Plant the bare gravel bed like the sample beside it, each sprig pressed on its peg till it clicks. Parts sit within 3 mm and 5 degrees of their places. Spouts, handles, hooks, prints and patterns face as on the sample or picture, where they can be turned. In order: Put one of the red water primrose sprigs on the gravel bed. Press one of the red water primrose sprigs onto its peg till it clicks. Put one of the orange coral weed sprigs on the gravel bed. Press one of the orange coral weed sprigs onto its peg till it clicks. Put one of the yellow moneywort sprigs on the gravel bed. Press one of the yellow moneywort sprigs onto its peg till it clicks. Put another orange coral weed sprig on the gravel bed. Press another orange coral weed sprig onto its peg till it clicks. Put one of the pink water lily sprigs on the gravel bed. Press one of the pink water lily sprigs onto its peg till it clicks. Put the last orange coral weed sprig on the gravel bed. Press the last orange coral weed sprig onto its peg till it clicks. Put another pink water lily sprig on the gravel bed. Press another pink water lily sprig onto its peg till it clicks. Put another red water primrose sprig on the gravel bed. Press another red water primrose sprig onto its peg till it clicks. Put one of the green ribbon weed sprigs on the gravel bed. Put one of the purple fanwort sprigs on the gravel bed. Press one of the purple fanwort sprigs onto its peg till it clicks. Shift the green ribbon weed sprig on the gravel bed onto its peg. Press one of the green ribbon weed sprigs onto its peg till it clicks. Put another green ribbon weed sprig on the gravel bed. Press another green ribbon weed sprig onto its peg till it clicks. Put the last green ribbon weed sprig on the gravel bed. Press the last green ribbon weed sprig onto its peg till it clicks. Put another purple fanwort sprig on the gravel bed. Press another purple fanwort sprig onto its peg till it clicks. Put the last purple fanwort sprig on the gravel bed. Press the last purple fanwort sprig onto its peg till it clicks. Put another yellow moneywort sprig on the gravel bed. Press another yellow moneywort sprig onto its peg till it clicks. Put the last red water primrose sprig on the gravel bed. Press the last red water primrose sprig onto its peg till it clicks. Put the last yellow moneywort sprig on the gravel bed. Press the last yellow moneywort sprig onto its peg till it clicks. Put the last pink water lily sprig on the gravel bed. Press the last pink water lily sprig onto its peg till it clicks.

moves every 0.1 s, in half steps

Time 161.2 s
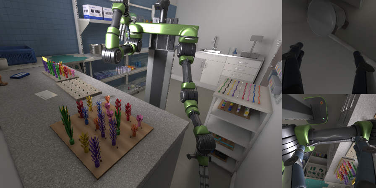C526 R476521512500600500469500405126t500425646i512574647m488574647e460545465 L601684358502588452531545584126t500575645i512426647m488426647e595604454

R500500503 L500498503t500499500i500501500m500501500
L501494501500502500500t500491500i500509500m500509500
L503490503499506499500t500488500i500512500m500512500
L507482502497514500500t500489500i500511500m500511500
L510474505497520500500t500489500i500511500m500511500
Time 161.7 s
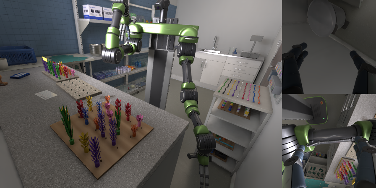C526 R476521512500600500469500405126t500425646i512574647m488574647e460545465 L601683358501588452534545583109t500564646i512437647m488437647e595605455

L515466508497528497500t500489500i500511500m500511500
L519456512499534496500t500489500i500511500m500511500
L525450518499540493500t500489500i500511500m500511500
L527444524499544493500t500489500i500511500m500511500
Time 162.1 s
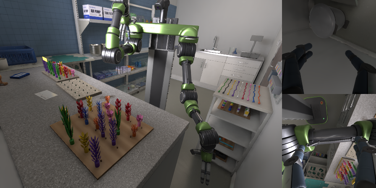C526 R476521512500600500469500405126t500425646i512574647m488574647e460545465 L604677359494587451548545575084t500551646i512450647m488450647e597609459

L531442534500546492500t500489500i500511500m500511500
L532440538502548490500t500489500i500511500m500511500
L533440545503548489500t500489500i500512500m500512500
L536438548505546487500t500488500i500512500m500512500
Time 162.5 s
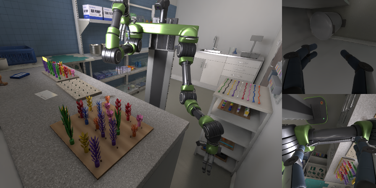C526 R476521512500600500469500405126t500425646i512574647m488574647e460545465 L608668365486588455568542560058t500538646i512463647m488463647e599614466

L537438553505546487500t500488500i500512500m500512500
L538436557506546486500t500495499i500504499m500504499
L540436559508546485500t500486496i500511497m500511497
L541436560509544483500t500495499i500503499m500503499
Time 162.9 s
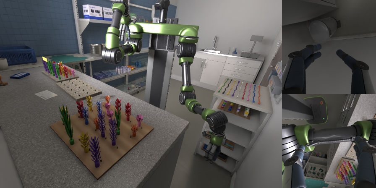C526 R476521512500600500469500405126t500425646i512574647m488574647e460545465 L614658373482590462584535542036t500527645i512474646m488474646e600617472

L544436563511544482500t500489497i500509498m500509498
L547436563512542481500t500503501i500498501m500498501
L548436565514542479500t500505501
L549436563515542481500t500506502
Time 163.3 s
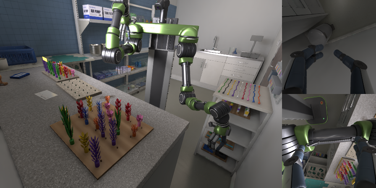C526 R476521512500600500469500405126t500425646i512574647m488574647e460545465 L621648383483594472594524523029t500523644i512477646m488477646e602620476

L554434562517540480500
L555434561518540478500t500501501
L555436558521538478500
L555438555521536478500
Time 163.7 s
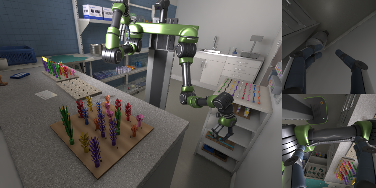C526 R476521512500600500469500405126t500425646i512574647m488574647e460545465 L630638393489598484599512503034t500526646i512475646m488475646e604620477

L552444548521532481500
L548452540519528483500
L540460532516522485500
L530468521512516489500
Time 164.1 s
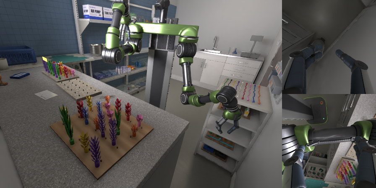C526 R476521512500600500469500405126t500425646i512574647m488574647e460545465 L638631400497600495599503488034t500526646i512475646m488475646e605619476

L522478515509510492500
L514486509507506496500
hold
L503496503501502499500
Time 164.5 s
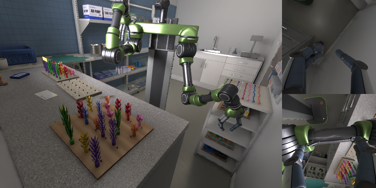C526 R476521512500600500469500405126t500425646i512574647m488574647e460545465 L641628401500600500599500483034t500526646i512475646m488475646e606619475

hold
L500498503
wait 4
L498496504
hold
hold
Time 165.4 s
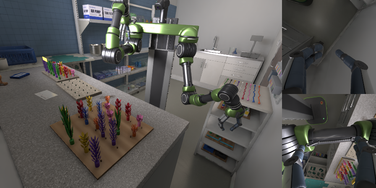C526 R476521512500600500469500405126t500425646i512574647m488574647e460545465 L641628402500600500598500483034t500526646i512475646m488475646e606619475

hold
hold
R500496503 L500496503
R500490503e500494500 L500490503e500490497
R500482503e500484500 L500480503e500482497
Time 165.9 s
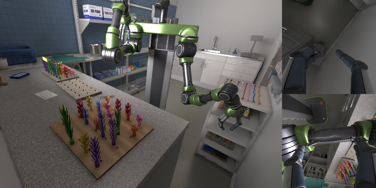C526 R476520512500600500469500405126t500425646i512574647m488574647e460544465 L641627402500600500598500483034t500526646i512475646m488475646e606619475

R498472504e499474501 L500470503e499470499
R498462504e499464501 L500460503e499458499
R498450504e499454501 L499448501e499448499
R500440503e500444500 L499438501e500442497
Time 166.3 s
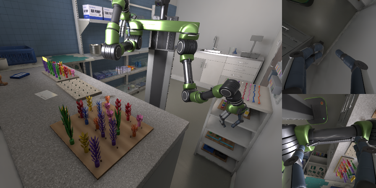C526 R476514512500600500469500405126t500425646i512574647m488574647e460539465 L641620402500600500598500483034t500526646i512475646m488475646e606613475

R500430503e500434500 L499430501e502438493
R500432503e500434500 L500430503e502438493
R500436503e500440500 L500434503e500440494
R498442504e500444500 L500440503e500442497
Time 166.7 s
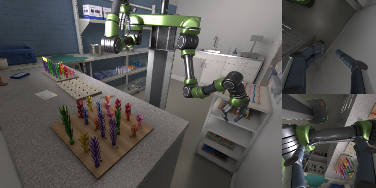C526 R476504512500600500469500405126t500425646i512574647m488574647e460528465 L641610402500600500598500483034t500526646i512475646m488475646e606604474

R498442504e500446500 L499440501e500442497
R498442504e500444500 L499440501e500442497
R500444503e500448500 L499442501e500442497
R500446503e500450500 L500444503e500444500
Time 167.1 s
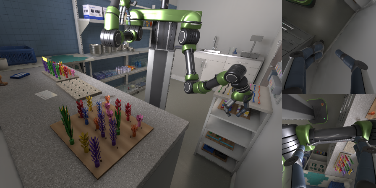C526 R476495512500600500469500405126t500425646i512574647m488574647e460519465 L641601402500600500598500483034t500526646i512475646m488475646e606595474

R500444503e500448500 L500442503e500442497
R500444503e500448500 L500442503e501442499
R498440504e500444500 L500440503e500442497
R498442504e500446500 L500442503e500442497
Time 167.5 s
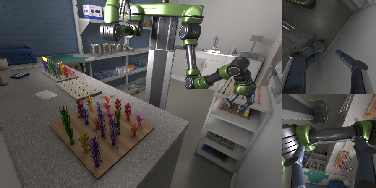C526 R476486512500600500469500405126t500425646i512574647m488574647e460510465 L641592402500600500598500483034t500526646i512475646m488475646e606586474

R498444504e499448501 L500442503e500442497
R499446501e500450500 L500444503e499442499
R499444501e500448500 L499442501e500442497
R500444503e500448500 L499444501e500442497
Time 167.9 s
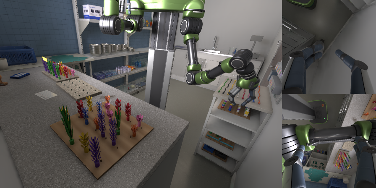C526 R476477512500600500469500405126t500425646i512574647m488574647e460502465 L641583402500600500598500483034t500526646i512475646m488475646e606577474

R498442504e500446500 L499440501e500442497
R498444504e500448500 L500442503e499442499
R498444504e500448500 L500442503e500442500
R500442503e500446500 L500440503e500440497
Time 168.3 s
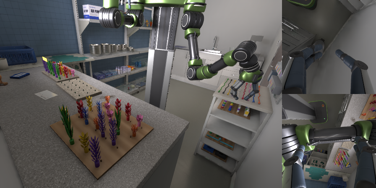C526 R476468512500600500469500405126t500425646i512574647m488574647e460493465 L641574402500600500598500483034t500526646i512475646m488475646e606568474

R500442503e500446500 L500440503e500440497
R500440503e500444500 L500440503e500440497
R498442504e500446500 L500442503e499442499
R498442504e500446500 L500442503e500442497
